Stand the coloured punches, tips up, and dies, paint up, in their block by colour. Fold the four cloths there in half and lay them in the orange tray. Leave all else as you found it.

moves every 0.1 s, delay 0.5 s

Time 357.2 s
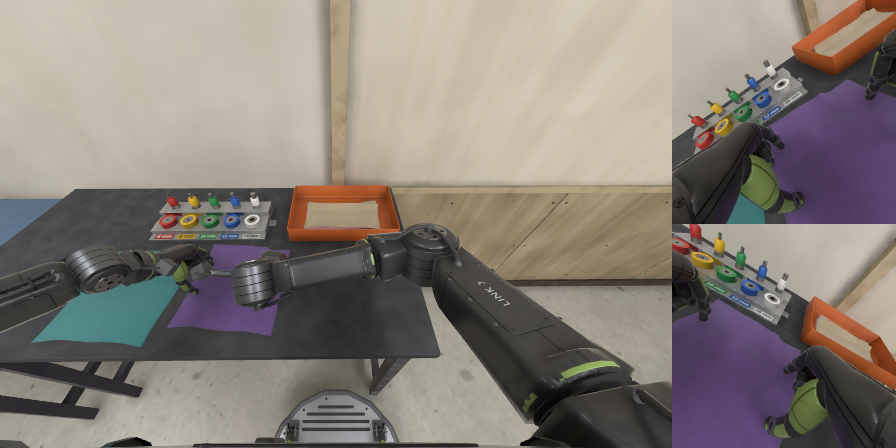C546 R458632319485599501507500600047t515505624i515589628m506544574r490540566l479539560e540582304 L411633323515599500493501400046t515495624i515412625m507456574r490460566l478460559e367560237 E500546

Ri500505498
Rt501497500i500506498
Rt501487500i500516496
Rt501485499i500518495
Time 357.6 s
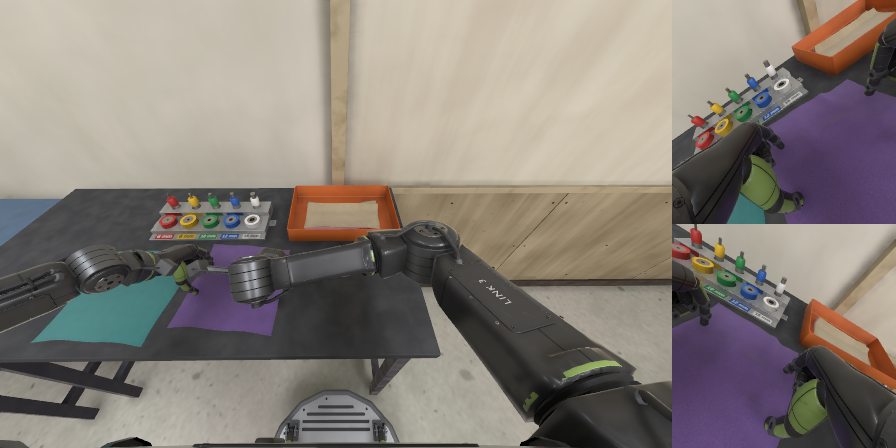C546 R458630319485599501507500600047t515505624i515589628m506544574r490540566l479539560e540581304 L411633323515599500493501400046t515495624i515412625m507456574r490460566l478460559e367560237 E500546

Rt500487499i500514496
hold
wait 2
Ri500502499
hold
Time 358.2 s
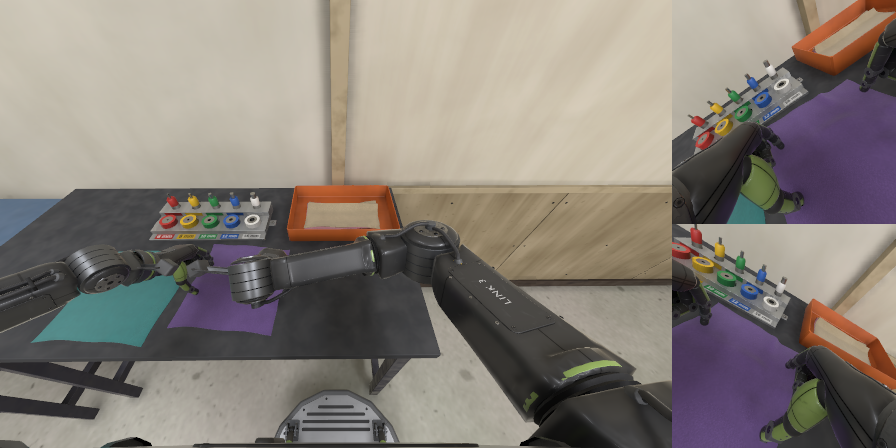C546 R458630319485599501507500600068t515490623i515603625m506544574r490540566l479539560e540581304 L411633323515599500493501400046t515495624i515412625m507456574r490460566l478460559e367560237 E500546

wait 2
Rt500513501i500492500
R501500499t500517501i500489500
R501501499i500489500
R501501499t500504500i500498500
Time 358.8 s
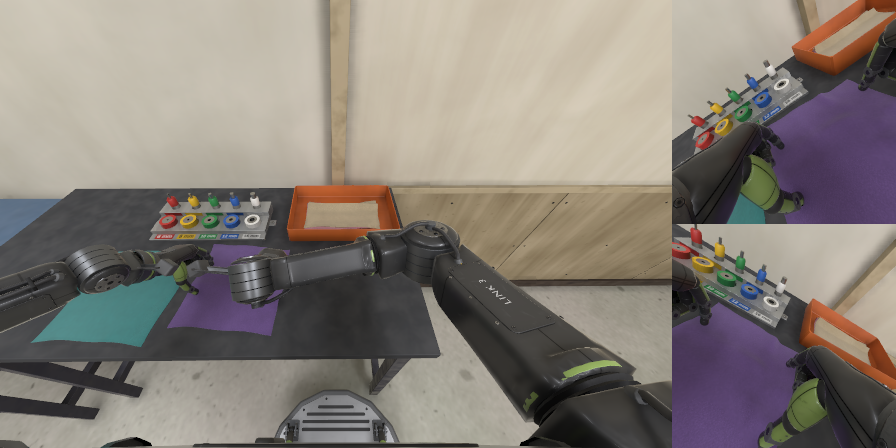C546 R458630319485599501507500600070t515488623i515602625m506544574r490540566l479539560e540581304 L411633323515599500493501400046t515495624i515412625m507456574r490460566l478460559e367560237 E500546

R501501499t500512500i500488500m500500498r500500498l500500498
R501501499t500501500i500498500m500499500r500501500l500499500
R501501499i500499500m500499500r500500501
R501501499m500500501r500500501l500500501
R501501499
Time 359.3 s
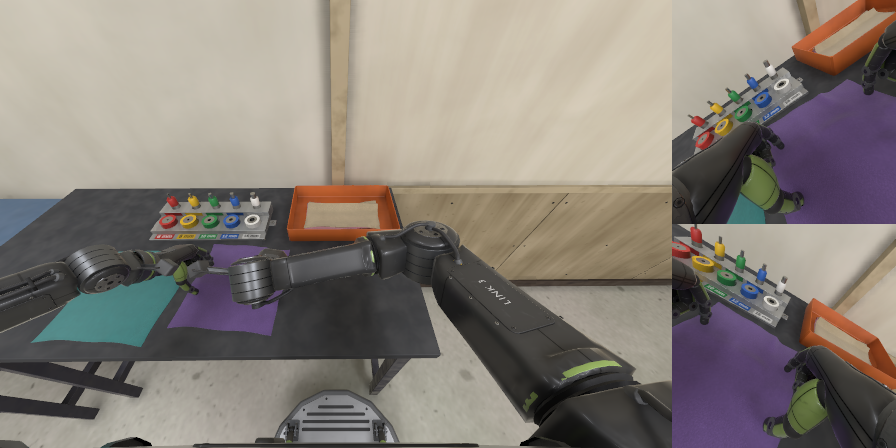C546 R458631319485599501507500600048t515504624i515591625m506544574r490540566l479539560e540581304 L411633323515599500493501400046t515495624i515412625m507456574r490460566l478460559e367560237 E500546

R501501500
R501501500
R501501499
R501501499
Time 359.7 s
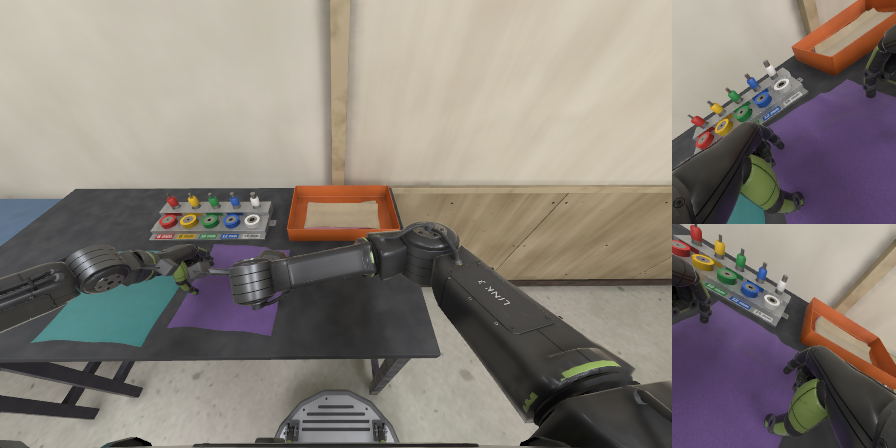C546 R458632319485599501507500600045t515505624i515588626m506543574r490540566l479539560e540582304 L411633323515599500493501400046t515495624i515412625m507456574r490460566l478460559e367560237 E500546

Re499505498
hold
hold
R501501499 L502501499
